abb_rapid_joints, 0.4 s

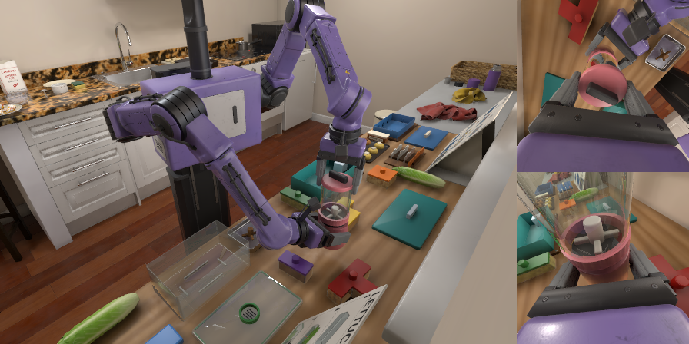R joints 113 -11 20 84 105 -57 46, 512 130 94, 5 92 -38, 100 -5 0, 83. L joints 151 1 20 95 7 -69 160, 511 127 239, -1 0 -100, -88 -47 1, 77. Torso joints 722. Base. Camera 919 -370 652, -72 47 -52, 56 83 -3
T_ROB_R: MoveAbsJ [113.2,-10.6,19.7,84.3,105.3,-56.7,45.8], vmax, fine, tool0;
T_ROB_R: g_MoveTo 82.7;
T_ROB_L: MoveAbsJ [151.2,1.1,19.8,95.0,7.3,-69.2,160.1], vmax, fine, tool0;
T_ROB_L: g_MoveTo 76.9;
Set_torso [721.8];
Set_base [0.0,0.0,0.0];

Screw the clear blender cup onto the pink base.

T_ROB_R: MoveAbsJ [113.3,-10.5,19.8,84.5,105.4,-56.8,45.6], vmax, fine, tool0;
T_ROB_R: g_MoveTo 64.0;
T_ROB_L: MoveAbsJ [150.9,0.9,19.6,95.6,6.9,-67.9,159.7], vmax, fine, tool0;
T_ROB_L: g_MoveTo 64.0;
